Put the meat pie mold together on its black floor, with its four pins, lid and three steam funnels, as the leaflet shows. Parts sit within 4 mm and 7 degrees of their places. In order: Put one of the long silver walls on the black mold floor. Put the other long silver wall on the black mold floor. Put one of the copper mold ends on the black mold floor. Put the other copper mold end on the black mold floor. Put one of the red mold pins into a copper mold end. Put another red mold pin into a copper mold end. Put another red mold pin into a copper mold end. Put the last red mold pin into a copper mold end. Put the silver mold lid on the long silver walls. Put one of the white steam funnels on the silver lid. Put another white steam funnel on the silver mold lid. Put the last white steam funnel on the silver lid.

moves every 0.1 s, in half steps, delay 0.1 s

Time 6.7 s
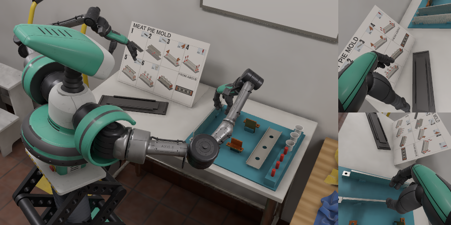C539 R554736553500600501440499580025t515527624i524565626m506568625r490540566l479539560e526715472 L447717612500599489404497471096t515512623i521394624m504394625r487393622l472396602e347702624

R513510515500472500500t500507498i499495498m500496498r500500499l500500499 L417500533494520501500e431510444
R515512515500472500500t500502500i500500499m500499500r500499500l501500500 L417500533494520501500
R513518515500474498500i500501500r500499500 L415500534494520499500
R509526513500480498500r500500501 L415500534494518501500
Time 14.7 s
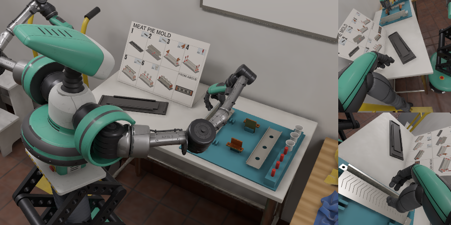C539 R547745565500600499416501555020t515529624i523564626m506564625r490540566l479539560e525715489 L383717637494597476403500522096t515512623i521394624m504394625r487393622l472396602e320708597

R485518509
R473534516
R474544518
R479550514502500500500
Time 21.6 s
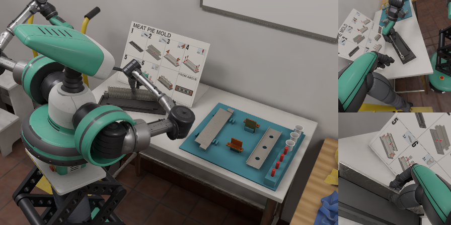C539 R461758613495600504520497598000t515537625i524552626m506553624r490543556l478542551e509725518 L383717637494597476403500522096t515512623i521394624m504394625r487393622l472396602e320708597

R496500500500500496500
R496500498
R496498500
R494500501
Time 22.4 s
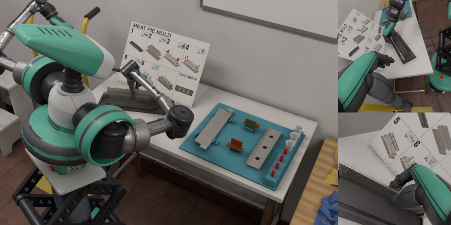C539 R460760613496600504520497598000t515537625i524552626m506553625r490543556l478542551e509725519 L383717637494597476403500522096t515512623i521394624m504394625r487393622l472396602e320708597

hold
R500500498
hold
hold
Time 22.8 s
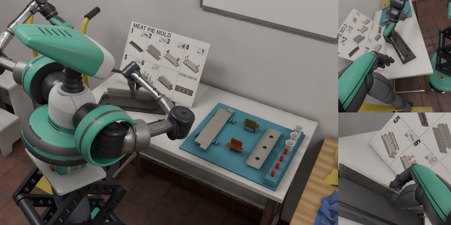C539 R461760612495600505520496598000t515537625i524552626m506553624r490543556l478542551e509725518 L383717637494597476403500522096t515512623i521394624m504394625r487393622l472396602e320708597

R500502500t501507498i499497499m500496499
Rt500499500i500499500m500499500
Ri500501500m500501500
Rt500499500i500502500m500502500
Rt500499500i500503500m500503500
Rt500498500i500503500m500503500
Rt500493500i500510500m500507500r500498504l500499503
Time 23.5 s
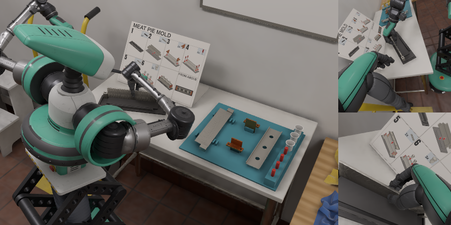C539 R461761612495600505520496598005t515535625i524554626m507555625r490543556l478542551e509725518 L383717637494597476403500522096t515512623i521394624m504394625r487393622l472396602e320708597

Rt500495499i499508499m500507500r500499504
Rt500498499r500498507l501498506
Rt500501500l500499503
R500486500r500500503
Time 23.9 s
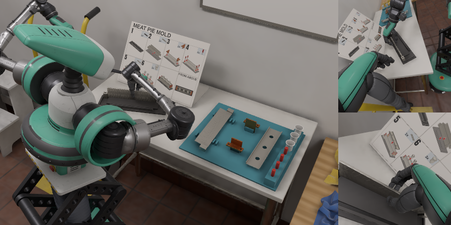C539 R461761612495600505520496598018t515530624i524562625m507562625r490541560l478540554e509725518 L383717637494597476403500522096t515512623i521394624m504394625r487393622l472396602e320708597

R500462498r500500502l500500502
R506444495498496500500t500498500i500503501m500503501r500500502
R517438490494492499500
R536452481490484495500i500502500m500502500r500500502l500500502
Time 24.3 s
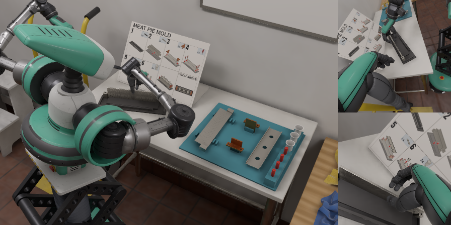C539 R461754612495600504519496598018t515530625i524563625m507563625r490541564l478540557e510722519 L383717637494597476403500522096t515512623i521394624m504394625r487393622l472396602e320708597

R556476471485476493500
R569494464483470491500e529482463
R573500461481468492500l501499501e527482462
R571500462481468492500
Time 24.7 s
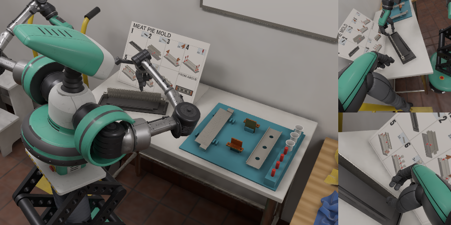C539 R472748606501600494503506600022t515528625i524565625m507565625r490541566l478540559e515718513 L383717637494597476403500522096t515512623i521394624m504394625r487393622l472396602e320708597

R571498462481468492500
R571500462481468492500
R571500462481468490500
R569500462481468490500
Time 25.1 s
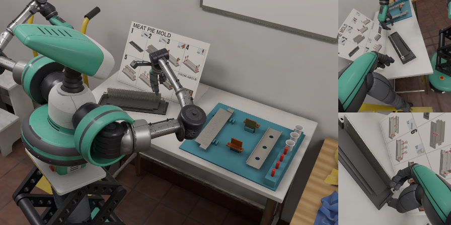C539 R488748597511598482480520596022t515528624i524565625m507565625r490541566l479539560e519715507 L383717637494597476403500522096t515512623i521394624m504394625r487393622l472396602e320708597

R569500462481470492500
R569500460481470492500
R569500460481468490500
R569500462481468490500
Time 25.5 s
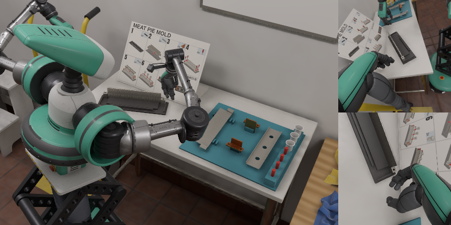C539 R502748589521594474463533587022t515528624i524565625m507565625r490541566l479539560e521713502 L383717637494597476403500522096t515512623i521394624m504394625r487393622l472396602e320708597

R571500462481468492500e507478487
R569500460481468492500e505482492
R569498460481470490500e503488492
R569500460481470490500e503488490
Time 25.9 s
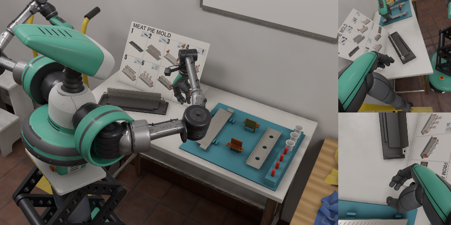C539 R518748581535588468447547570022t515528624i524565625m507565625r490541566l479539560e522710500 L383717637494597476403500522096t515512623i521394624m504394625r487393622l472396602e320708597

R569500460481468490500
R561506464483472491500
R550516472487478493500
R534534479492484495500
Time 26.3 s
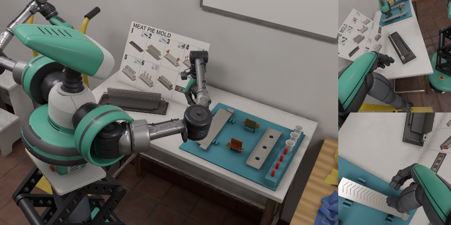C539 R535748571550579466436561547022t515528624i524565625m507565625r490541566l479539560e523708498 L383717637494597476403500522096t515512623i521394624m504394625r487393622l472396602e320708597

R517552490
R506558497498498500500
R502550500
R498536498
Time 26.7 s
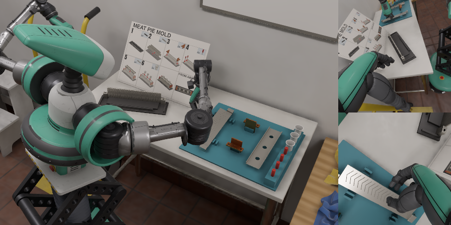C539 R540758568554577466434564540022t515528624i524565625m507565625r490541566l479539560e523712496 L383717637494597476403500522096t515512623i521394624m504394625r487393622l472396602e320708597

hold
R500502500
hold
hold
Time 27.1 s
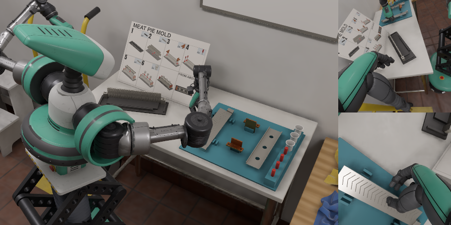C539 R540763568554577466434564540022t515528624i524565625m507565625r490541566l479539560e523714496 L383717637494597476403500522096t515512623i521394624m504394625r487393622l472396602e320708597

R500512498500498498500
R502524496502498498500
R506524495
R508516495
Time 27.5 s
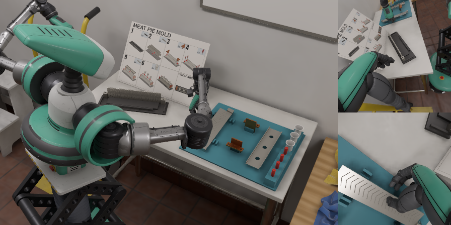C539 R540766568555577467434564540022t515528624i524565625m507565625r490541566l479539560e523715495 L383717637494597476403500522096t515512623i521394624m504394625r487393622l472396602e320708597

R515510491
R525508484m499502501e505494490
R530508481
R530506481
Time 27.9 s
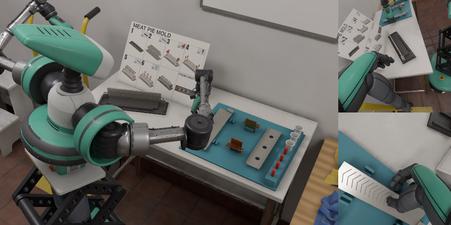C539 R543766567555577468434564540021t515528624i524565625m506563624r490541566l479539560e523715494 L383717637495597476403500522096t515512623i521394624m504394625r487393622l472396602e320708597

R525502484m500503502
R519498488m500503501
R515494491m500502501
R513488493
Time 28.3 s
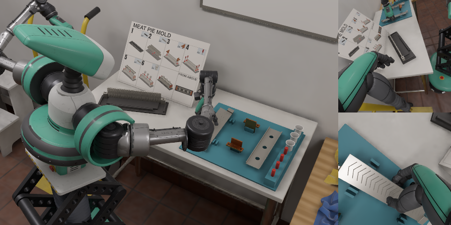C539 R547766564555577468434564540023t515528625i524566625m506566626r490541566l479539560e524714492 L383717637494597476403500522096t515512623i521394624m504394625r487393622l472396602e320708597

R511484493
R509486493i500498500m500499499
R506492495
Rm500498499
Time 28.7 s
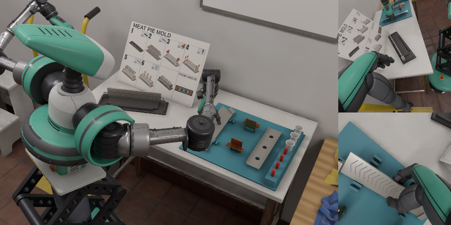C539 R549763563555577468434564540023t515528624i524566626m506567626r490541566l479539560e524713491 L383717637494597476403500522096t515512623i521394624m504394625r487393622l472396602e320708597

Ri500498500
Rt500503500m501500500
Rt500505500i500499500
Rt500505500
Rt500505500
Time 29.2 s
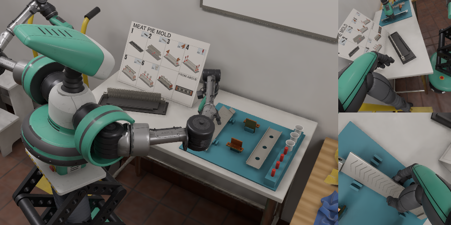C539 R549763563555577467434564540021t515530625i524566626m506566625r490541566l479539560e524713491 L383717637494597476403500522096t515512623i521394624m504394625r487393622l472396602e320708597

Rt500505500
Rt500504500
Rt500505500
Rt500504500
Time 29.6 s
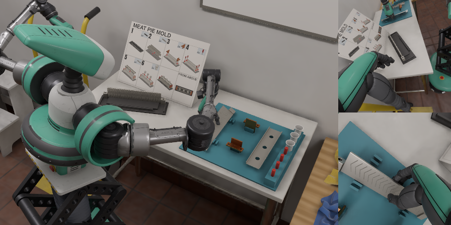C539 R549763563555577467434564540015t515536625i524566626m507567625r490541566l479539560e524713491 L383717637494597476403500522096t515512623i521394624m504394625r487393622l472396602e320708597

Rt500504500
Rt500501499i500497499m499499499
Rt500505498i499495499m499496499r500500499l500500499
Rt501509496i499493498m499494498r500500497l500500497
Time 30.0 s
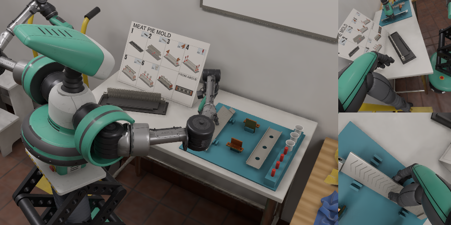C539 R549763563555577467434564540010t515541624i524566626m507567625r490541566l479539560e524713491 L383717637494597476403500522096t515512623i521394624m504394625r487393622l472396602e320708597

Rt501511495i499492498m500494498l501500497
Rr500500497
Rt500507497r500500497l501501497
R498492500t500506498m500496499
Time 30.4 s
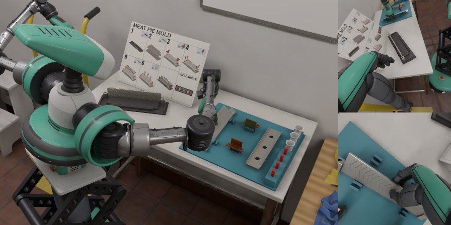C539 R549763563555577467434564540001t516546622i524562625m506563624r490541563l479539557e524713491 L383717637494597476403500522096t515512623i521394624m504394625r487393622l472396602e320708597

R496486500r500500497l500500498
R496480502t501506498r499500497l500500498
R494476503t501507497i499494498l500500498
R494468503t501508497r500501497l500501498
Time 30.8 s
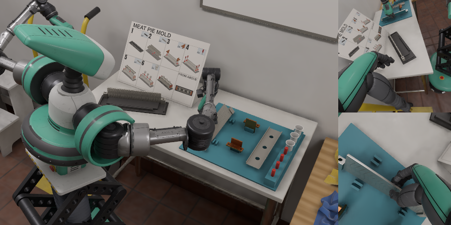C539 R549761563555577467434564540001t516546622i524562625m506562624r490540560l479539554e524712491 L383717637494597476403500522096t515512623i521394624m504394625r487393622l472396602e320708597

R494464503
R496476502r500501498l500501499
Rr499501499l500501499
hold
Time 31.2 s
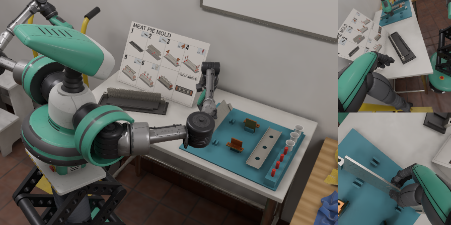C539 R548755563555577468434564540001t516546622i524561625m506562624r490541557l479540552e524710492 L383717637494597476403500522096t515512623i521394624m504394625r487393622l472396602e320708597

Rr500501499l500501499
R500494500
R498476500
R494456501
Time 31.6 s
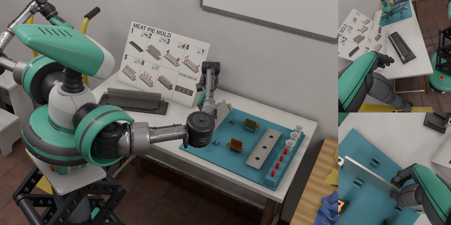C539 R548755563555577467434564540001t516546622i524561625m506562624r490542556l478542551e524710492 L383717637494597476403500522096t515512623i521394624m504394625r487393622l472396602e320708597

R484442505504504502500
R473438510506510503500
R455450516508518503500e499478506
R442468521510522505500
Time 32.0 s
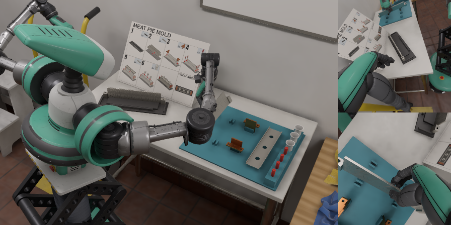C539 R545744565553578468435562544001t516546622i524561625m506562624r490542556l478542551e524706493 L383717637494597476403500522096t515512623i521394624m504394625r487393622l472396602e320708597

R430484526513526507500
R422494529515530507500
R420496529517532507500
R418496529517532507500
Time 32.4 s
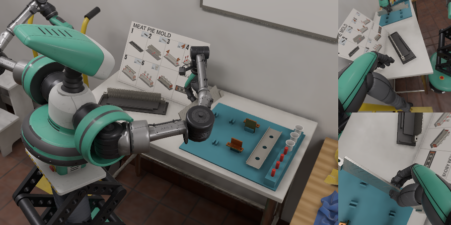C539 R530740570543583466443555561001t516546622i524561625m506562624r490542556l478542551e524706494 L383717637494597476403500522096t515512623i521394624m504394625r487393622l472396602e320708597

R418498529517532507500
R418498529517532509500e499504506
R418498529517532509500
R420498529517532507500
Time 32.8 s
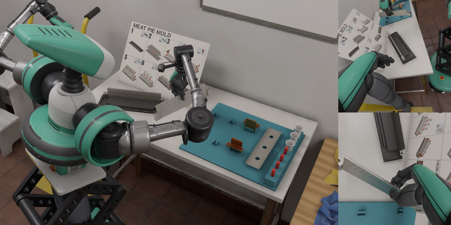C539 R512740577531590468457543579001t516546622i524561625m506562624r490542556l478542551e524708495 L383717637494597476403500522096t515512623i521394624m504394625r487393622l472396602e320708597

R420498527517532507500
R418496527517532509500
R418496529517532509500
R418498529517532507500
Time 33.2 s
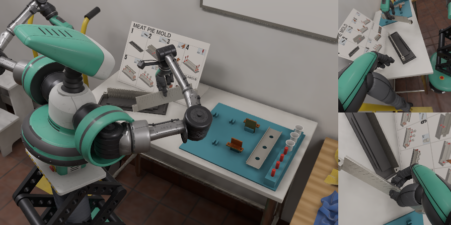C539 R493740583518595473476530592001t516546622i524561625m506562624r490542556l478542551e522709499 L383717637494597476403500522096t515512623i521394624m504394625r487393622l472396602e320708598

R418498527519532506500
R418498527519532506500
R418498527517530507500
R420500527517530507500e476496544
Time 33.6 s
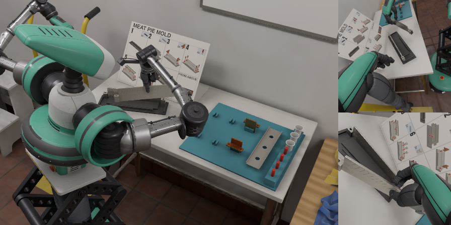C539 R477740589509598482495519598001t516546622i524561625m506562624r490542556l478542551e519710506 L383717637494597476403500522096t515512623i521394624m504394625r487393622l472396602e320708598

R428506524515528507500t502508497i499495499m499495498r500501500e475498540
R441514519512524505500e479504534
R463532511508514503500e488516519
R482548506504506502500e494524505
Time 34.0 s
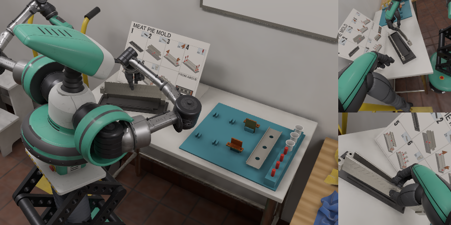C539 R459742595501600493517507598001t516546623i523561625m506562624r490543556l478542551e514710515 L383717637494597476403500522096t515512623i521394624m504394625r487393622l472396602e320708597

R496548502e500524496
R500540498e501520494
R500524498e502512496
R500506500
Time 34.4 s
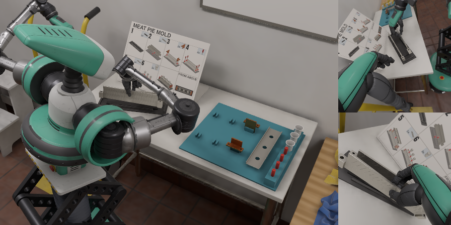C539 R457752596499600494520506598001t516545623i523562625m505561624r490543556l478542551e514715516 L383717637494597476403500522096t515512623i521394624m504394625r487393622l472396602e320708597

hold
hold
R504504502508496499500
R506512503516490499500
